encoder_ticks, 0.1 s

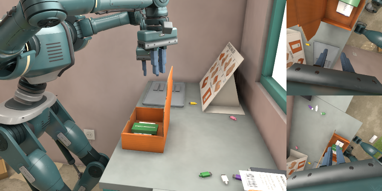R joints 120 25 -108 80 -65 88 -81, 518 -120 308, 6 1 -100, -74 -67 -5, 13. L joints 104 31 -100 102 97 -101 -14, 437 156 211, -2 28 -96, -99 -11 -1, 42. Torso joints 342. Base. Camera 646 -848 519, -22 90 -37, 97 23 -1
3409,2334,817,2962,1306,3048,1123,13,3231,2400,915,3208,3148,897,1886,42,342,0,0,2048

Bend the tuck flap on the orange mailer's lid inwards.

3400,2295,825,2930,1308,3048,1133,13,3216,2455,948,3191,3152,941,1783,42,342,0,0,2048
